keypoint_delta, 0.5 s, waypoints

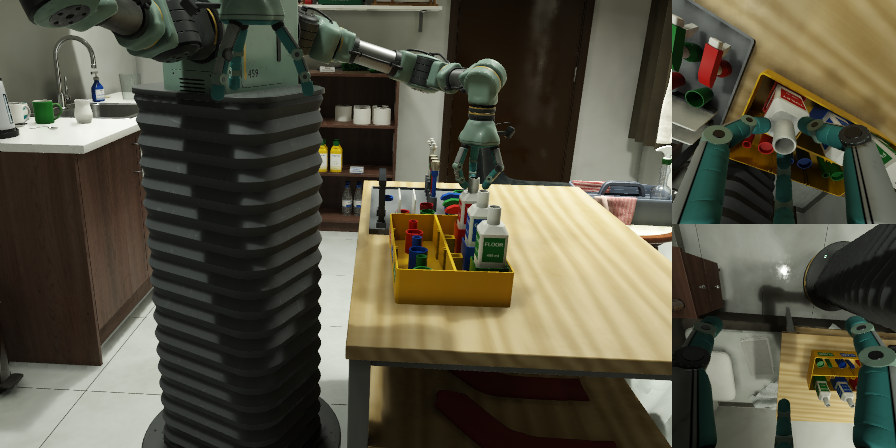R -124 87 923, 0 100 0, 50 0 87, 142, tips 0 -82 147, 71 41 147, -71 41 147. L 335 347 1375, -2 100 -1, 82 1 -57, 37, tips 0 26 146, 22 -13 146, -23 -14 146. Base. Camera 525, 0 31 95, 100 -1 0

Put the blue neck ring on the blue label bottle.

R499500500 L500476500504500498496500503t500501501i502500501m500500501 B500500500
